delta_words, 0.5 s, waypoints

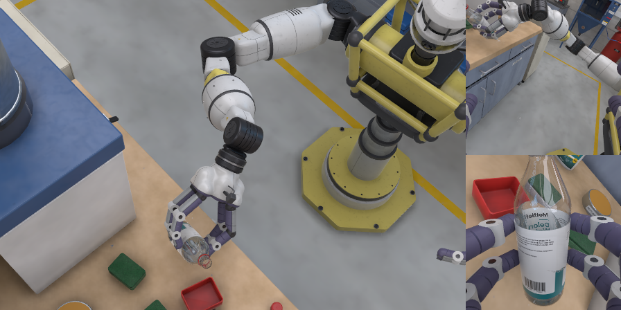R -16 1504 550, -40 55 -73, -86 -50 9, 66, tips 29 -46 234, 29 45 234, -29 45 234, -29 -46 234. L 677 1283 563, -85 24 47, 38 -34 86, 202, tips 29 117 235, 29 -117 234, -29 -117 234, -29 117 234. Camera 1620, 6 87 49, 100 -7 0

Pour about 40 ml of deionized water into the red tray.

R left 33 down 27 away 9 tipaway 18 tipleft 10 close 14t500512497i500482495m500482495r500519496 L right 1 tipaway 0
